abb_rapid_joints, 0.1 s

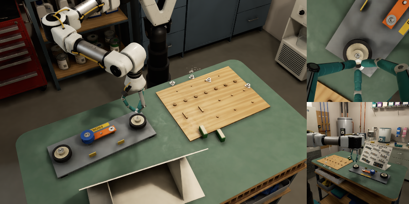R joints 91 69 -92 98 -91 88 22, 488 -352 114, 0 0 -100, -99 -13 0, 12, tips 0 -11 199, 11 8 200, -11 7 200. Torso joints 398. Base. Camera 1289 -651 1066, -62 29 -73, 45 89 -2
MoveAbsJ [90.6,68.9,-92.1,98.4,-91.0,87.7,22.3], vmax, fine, tool0;
g_MoveTo 12.2;
Set_thumb [0.0,-10.8,199.4];
Set_index [11.2,7.6,199.9];
Set_middle [-11.4,6.6,199.9];
Set_torso [397.8];
Set_base [0.0,0.0,0.0];

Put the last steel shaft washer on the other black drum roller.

MoveAbsJ [89.8,68.9,-92.4,97.7,-91.4,86.8,21.7], vmax, fine, tool0;
g_MoveTo 0.0;
Set_thumb [0.0,-0.2,195.6];
Set_index [-2.4,-1.0,194.5];
Set_middle [1.9,-1.4,194.5];
Set_base [0.0,-0.2,0.0];
